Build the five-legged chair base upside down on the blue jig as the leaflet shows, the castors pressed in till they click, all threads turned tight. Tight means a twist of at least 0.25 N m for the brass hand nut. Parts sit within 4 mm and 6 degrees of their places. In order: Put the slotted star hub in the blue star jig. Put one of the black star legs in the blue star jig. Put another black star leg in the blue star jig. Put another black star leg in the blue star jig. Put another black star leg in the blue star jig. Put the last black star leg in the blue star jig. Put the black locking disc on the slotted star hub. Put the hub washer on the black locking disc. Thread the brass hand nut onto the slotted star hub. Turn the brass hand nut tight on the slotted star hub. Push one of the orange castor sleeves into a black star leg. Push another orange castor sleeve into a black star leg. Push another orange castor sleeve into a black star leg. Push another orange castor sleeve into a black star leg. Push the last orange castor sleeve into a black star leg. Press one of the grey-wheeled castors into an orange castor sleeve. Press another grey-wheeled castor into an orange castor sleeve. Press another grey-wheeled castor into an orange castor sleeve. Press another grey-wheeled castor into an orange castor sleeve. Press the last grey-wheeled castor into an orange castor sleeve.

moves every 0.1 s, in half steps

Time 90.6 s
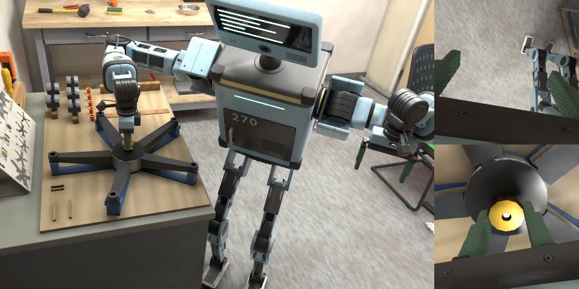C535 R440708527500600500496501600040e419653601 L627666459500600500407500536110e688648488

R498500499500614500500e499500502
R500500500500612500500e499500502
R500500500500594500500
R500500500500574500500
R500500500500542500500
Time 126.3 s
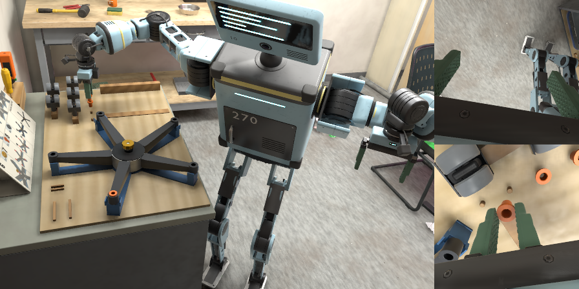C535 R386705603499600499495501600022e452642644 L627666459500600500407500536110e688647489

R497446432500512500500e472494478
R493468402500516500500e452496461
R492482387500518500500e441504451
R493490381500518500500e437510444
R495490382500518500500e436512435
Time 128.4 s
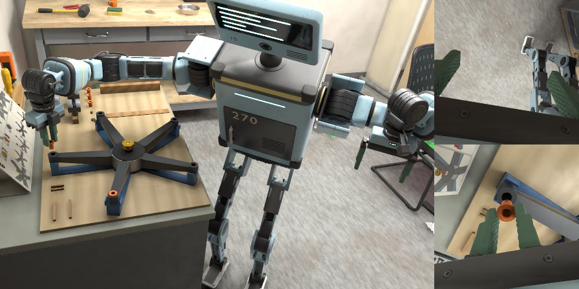C535 R381697508501600499545501589022e415659575 L627666459500600500407500536110e688647489

R500518500
R502536501
R502536501
R500522500
R500510500
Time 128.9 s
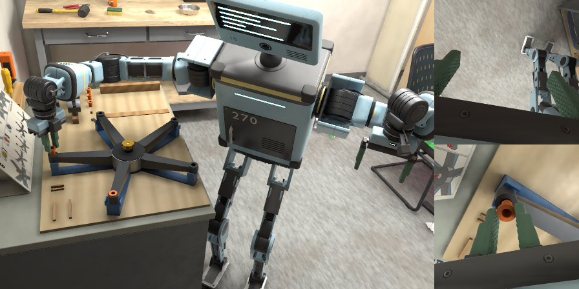C535 R382704508501600499545501589022e415661577 L627666459500600500407500536110e688647489

hold
hold
R499518502501500498514
R499532502e500500503
R500526500
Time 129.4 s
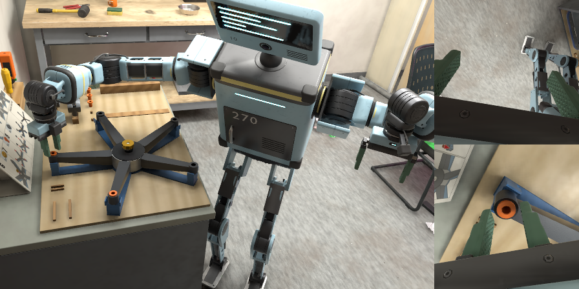C535 R382708508501600500545500589036e415661577 L627666459500600500407500536110e688647489

hold
hold
hold
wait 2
R502470501
R506444502500498500500
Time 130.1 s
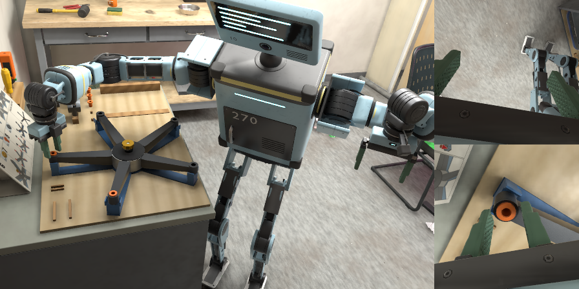C535 R382706508501600500545500589036e415661577 L627666459500600500407500536110e688647489

R521440512499490502500
R542456524499480502500
R569476544500466500500
R590494556500458500500
R590506556500458500500
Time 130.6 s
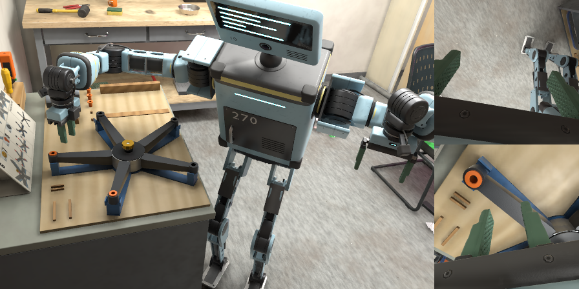C535 R396697516500600499523501597036e416656590 L627666459500600500407500536110e688647489

R577514547500462500500
R550528530500476497500
R526538516500488497500
R510526507
R503510502
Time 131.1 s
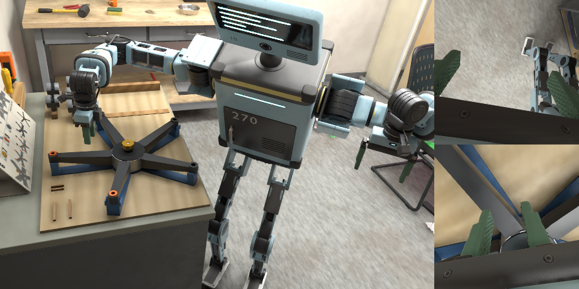C535 R408703524500600499503501600036e418652601 L627666459500600500407500536110e688647489

hold
hold
hold
B497497498
B492492496
B486487493
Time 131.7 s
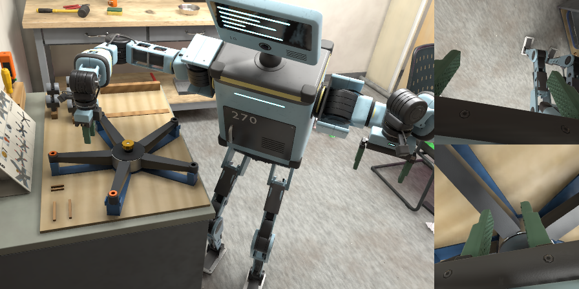C535 R407703526500600499504501600036e418653604 L626667460499600500407500537110e687647490

B481482491
B476477488
B471473486
B468470485
B466468484
